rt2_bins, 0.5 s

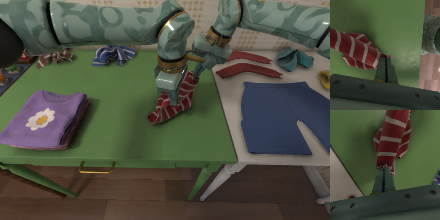R 652 -114 915, 7 29 -95, 8 95 30, 2. L 515 -29 913, 0 -8 -100, -94 35 -3, 2. Base. Head 0 50. Camera 197 0 1247, 64 0 -77, 0 -100 0

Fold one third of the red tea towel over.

0 122 116 172 122 115 121 255 138 141 178 126 109 68 255 128 128 128 128 128
